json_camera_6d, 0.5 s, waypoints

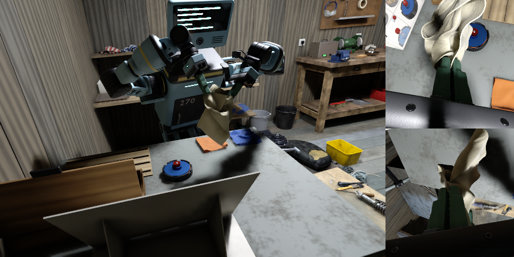R 48 -132 812, 43 90 5, -29 9 95, 3. L 139 -115 853, -55 83 -7, -32 -14 94, 2. Base. Camera 558, -7 -91 -42
{"right": {"position": [0.048, -0.132, 0.812], "rotation": [-0.858, 0.420, -0.294, -0.285, 0.086, 0.955], "gripper": 0.003}, "left": {"position": [0.139, -0.115, 0.853], "rotation": [-0.767, -0.541, -0.345, -0.323, -0.139, 0.936], "gripper": 0.002}, "base": [0.000, 0.000, 0.000]}

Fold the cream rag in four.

{"right": {"position": [0.048, -0.125, 0.817], "rotation": [-0.860, 0.430, -0.276, -0.276, 0.063, 0.959], "gripper": 0.000}, "left": {"position": [0.142, -0.112, 0.852], "rotation": [-0.823, -0.497, -0.275, -0.243, -0.129, 0.961], "gripper": 0.000}, "base": [0.000, 0.000, 0.000]}
